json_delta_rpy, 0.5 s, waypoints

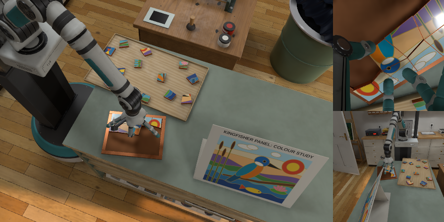R 601 -133 48, 1 0 -100, -16 99 0, 54, tips 0 -43 146, 112 -36 129, 18 25 147, -18 25 147, -112 -36 129. Base. Camera 842 -515 1113, -11 42 -90, 94 34 4

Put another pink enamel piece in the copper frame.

{"arm": {"position": {"x": 117.0, "y": 157.5, "z": 15.4}, "rotation": {"roll": 0.0, "pitch": 0.4, "yaw": 14.4}, "thumb": {"thumb_x": 0.0, "thumb_y": 0.2, "thumb_z": 0.0}, "index": {"index_x": -0.1, "index_y": 0.0, "index_z": 0.1}, "middle": {"middle_x": -0.2, "middle_y": 0.0, "middle_z": 0.0}, "ring": {"ring_x": -0.4, "ring_y": 0.1, "ring_z": -0.2}}, "base": {"forward": 0.0, "left": -0.2, "turn_left": 0.0}}
